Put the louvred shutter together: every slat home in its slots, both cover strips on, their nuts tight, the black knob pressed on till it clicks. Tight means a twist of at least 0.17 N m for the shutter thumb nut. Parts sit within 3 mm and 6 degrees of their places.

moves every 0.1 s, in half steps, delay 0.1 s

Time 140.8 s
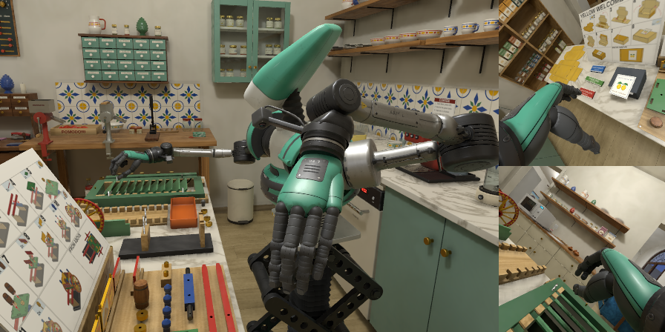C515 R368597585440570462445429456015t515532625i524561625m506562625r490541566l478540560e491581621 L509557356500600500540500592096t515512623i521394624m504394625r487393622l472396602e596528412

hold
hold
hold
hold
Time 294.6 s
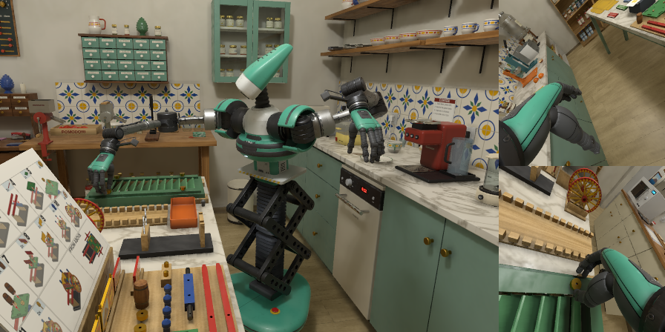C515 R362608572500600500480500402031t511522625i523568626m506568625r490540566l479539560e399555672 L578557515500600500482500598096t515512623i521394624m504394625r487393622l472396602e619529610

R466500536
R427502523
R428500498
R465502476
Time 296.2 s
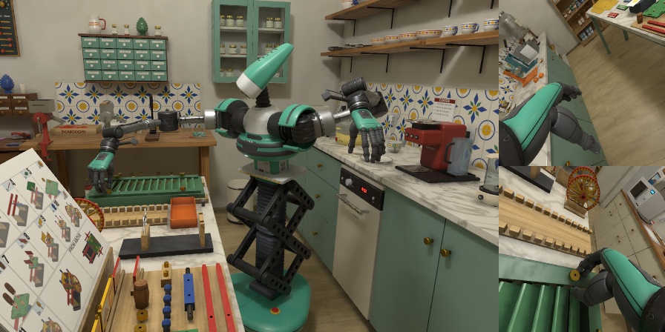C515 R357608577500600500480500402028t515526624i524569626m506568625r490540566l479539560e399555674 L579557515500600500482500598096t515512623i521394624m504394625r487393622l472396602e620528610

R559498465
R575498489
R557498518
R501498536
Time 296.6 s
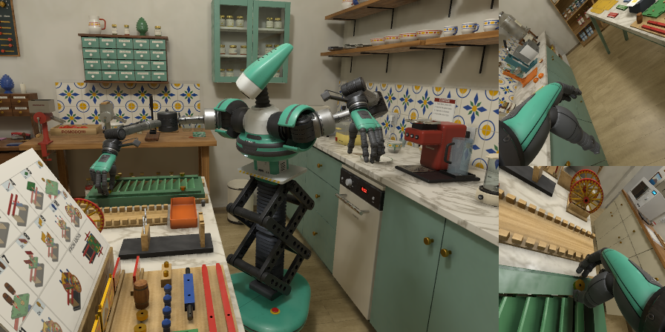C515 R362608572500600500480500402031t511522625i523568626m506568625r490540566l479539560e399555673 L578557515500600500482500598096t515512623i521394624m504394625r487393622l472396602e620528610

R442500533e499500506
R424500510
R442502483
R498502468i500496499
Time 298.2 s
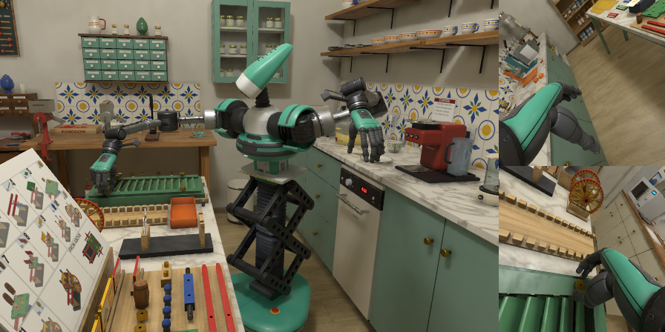C515 R362608572500600500480500402031t512522625i524568626m506568625r490540566l479539560e399555673 L578557515500600500482500598096t515512623i521394624m504394625r487393622l472396602e620528610

R441500532
R424502510
R444502485e509502451
R498500468i499497499e506494464
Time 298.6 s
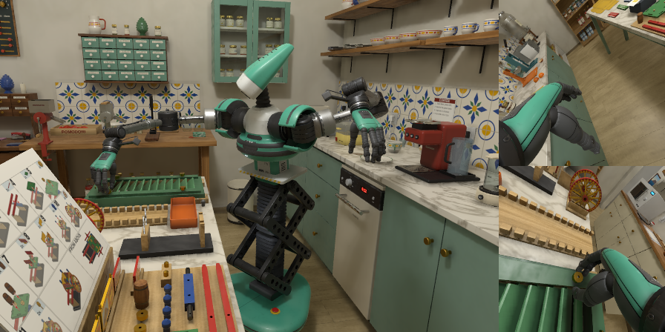C515 R358608576500600500481500402029t515526624i524571626m507569625r490540566l479539560e399556675 L579557515500600500482500598096t515512623i521394624m504394625r487393622l472396602e620528610

R558498467e501488498
R576500490
R557496518
R508500529
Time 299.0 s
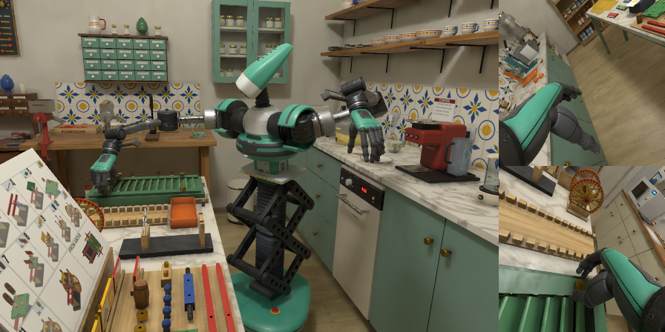C515 R364608571500600500481500402029t514524625i523568625m506568625r490540566l479539560e399554673 L578557515500600500482500598096t515512623i521394624m504394625r487393622l472396602e620528610

R469500512
R458500496
hold
R494500499
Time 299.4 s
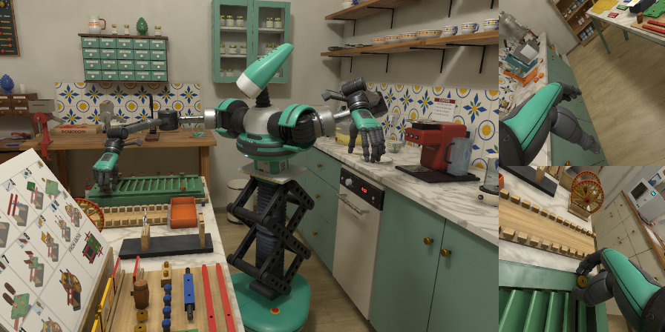C515 R362608574500600500481500402027t515526624i523568625m507568625r490540566l479539560e399554675 L579557515500600500482500598096t515512623i521394624m504394625r487393622l472396602e620528610

hold
hold
R502498501500510500500
R502500501500522500500
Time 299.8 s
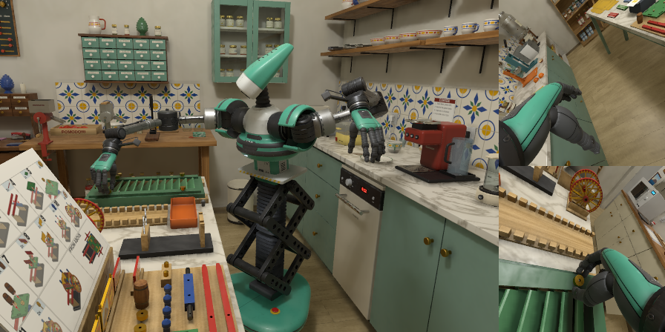C515 R361608574500600500480500402027t515526624i523568625m507568625r490540566l479539560e399555674 L579557515500600500482500598096t515512623i521394624m504394625r487393622l472396602e620528610

R502498501500528500500
R501498503500530500500
R502498501500530500500e500482504
R502502501500528500500t500502500i500498500m500498500
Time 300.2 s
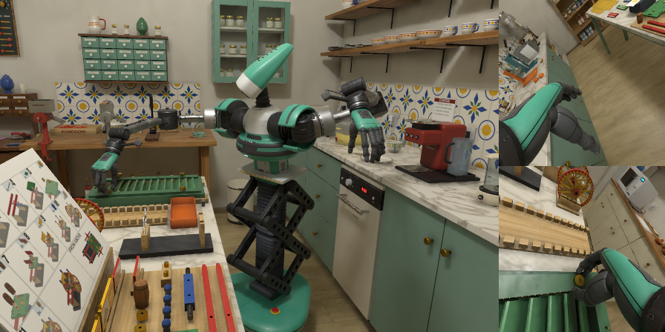C515 R361608574500600500467500406027t515526624i523568625m506568625r490540566l479539560e399553676 L579557515500600500482500598096t515512623i521394624m504394625r487393622l472396602e620528610

R500500500500518500500t500505500i500496500m500496500
R500504500i500496500m500496500
Rt500505500i500498500m500501500
Rt500504500i500501500
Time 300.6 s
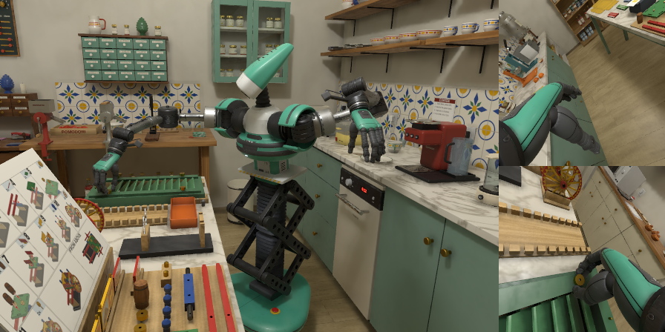C515 R361608574500600500452500412021t515530624i524565625m507566625r490540566l479539560e399551676 L579557515500600500482500598096t515512623i521394624m504394625r487393622l472396602e620528610

R501500503502502501500t500504500
R502500501502506501500t500505498i500496499m500496499
R500498500500518500500t501513495i499490497m499491497r500500498l500500497
R498500499500528500500t501514495i499488497m499490497r500500497
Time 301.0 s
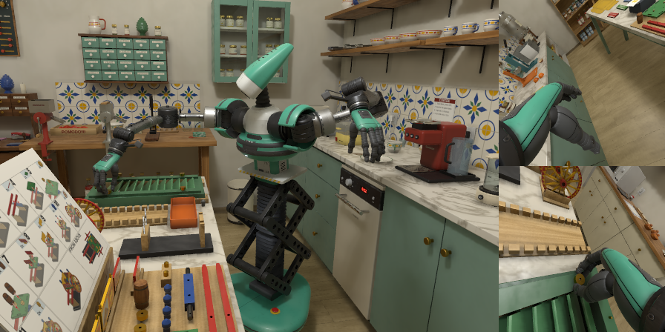C515 R362608575500600500451500413019t515533625i524566626m507567625r490540566l479539560e399551676 L579557515500600500482500598096t515512623i521394624m504394625r487393622l472396602e620528610

R500498500500536500500t502518494i498488497m499490497l501500497
R499498502500538500500t504522491i498488496m500490496r500500497l501501497
R499498502500538500500t505524491i497487496m500490496r500500497
R497500501500538500500t507527489i497486495m500488495l500500498e503488483
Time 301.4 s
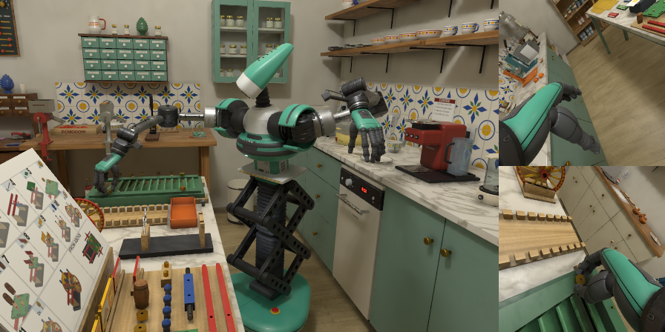C515 R362609574500600500433500426015t513534624i524563625m506564625r491540562l479540556e399550675 L579557515500600500482500598096t515512623i521394624m504394625r487393622l472396602e620528610

R497500501502538501500t507530487i497484494m499486494r499500497l500500498
R499498502502538501500t508533484i497482493m499485493l500500498
R499498502502538501500r500501497l500501498
R497500501500536500500t510533484r500501498l500501498
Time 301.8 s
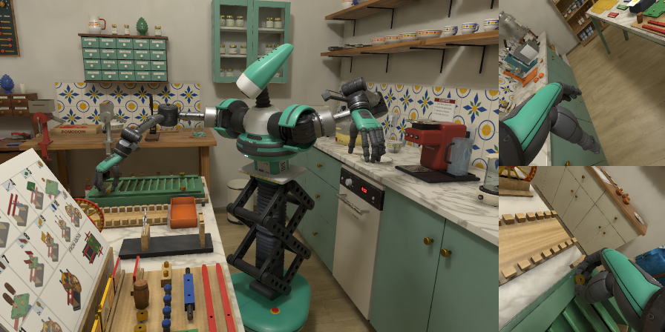C515 R362608574500600500418500443014t512534624i525563625m506563625r490540559l479540554e400548671 L579557515500600500482500598096t515512623i521394624m504394625r487393622l472396602e620528610

R496498502500528500500
R496498502500520500500
R496500502500516500500m500485493r500501499l500501499
R499500502500514500500t512533483
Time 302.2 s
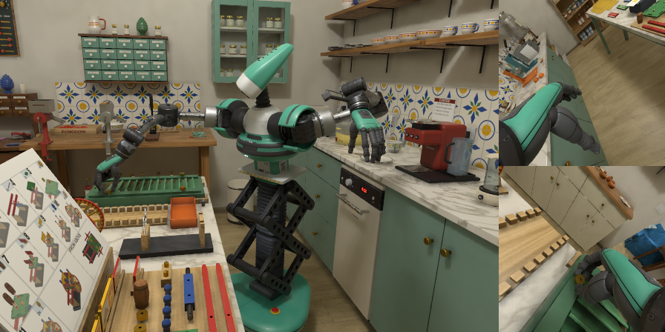C515 R362608574500600500407500463013t511534623i526562625m505563624r490541557l478541552e401548667 L579557515500600500482500598096t515512623i521394624m504394625r487393622l472396602e620528610

R499500502502512501500
R497500501503514499500t513533483i495482492r499501499
R497498501501524498500
R497498501500530500500e509494470
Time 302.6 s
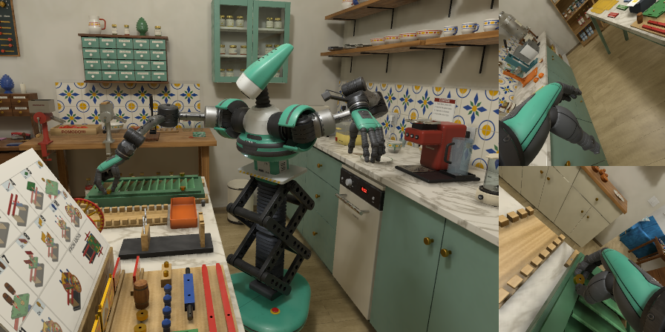C515 R362609574499600500404499472013t511535623i525562625m506563624r490542556l478542551e401548665 L579557515500600500482500598096t515512623i521394624m504394625r487393622l472396602e620528610

R499500502500528500500
R499498502500520500500
R499498502500514500500t514534483
R499498502500514500500
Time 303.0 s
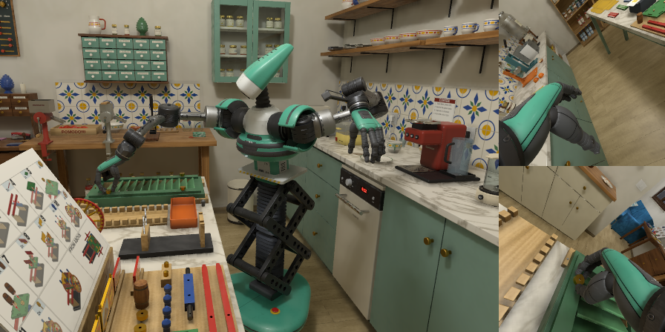C515 R362608574500600500401500489013t511534623i524562625m506563624r490543556l478542551e403547661 L579557515500600500482500598096t515512623i521394624m504394625r487393622l472396602e620528610

R498498499500514500500
R498500499500512500500t515534483i496480492m500489495
R498498499500512500500
R498498499500514500500
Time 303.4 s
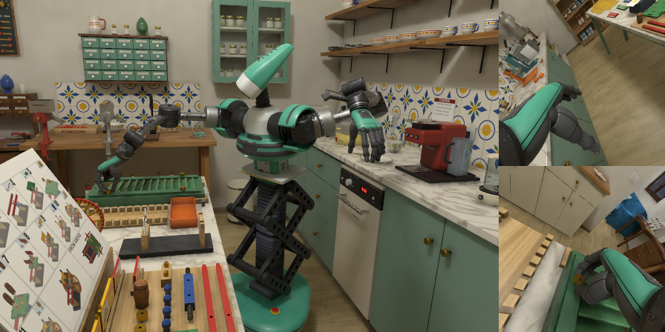C515 R362609574499600500400499497012t511534623i525562625m505560623r490543556l478542551e404547659 L579557515500600500482500598096t515512623i521394624m504394625r487393622l472396602e620528610

R498498499501514498500
R498498499500514500500
R498498499500514500500t516534482
R498498499500514500500
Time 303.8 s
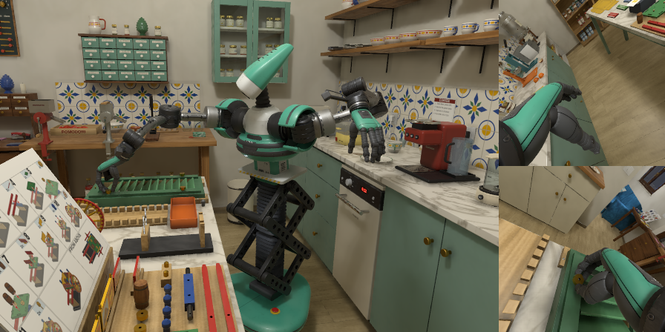C515 R362608574500600500400500506012t511534623i525562625m506560624r490543556l478542551e405548657 L579557515500600500482500598096t515512623i521394624m504394625r487393622l472396602e620528610

R498498499500512500500
R497498498500512500500
R497498498500514500500t517534482i495479491m500490495
R500500500500498500500
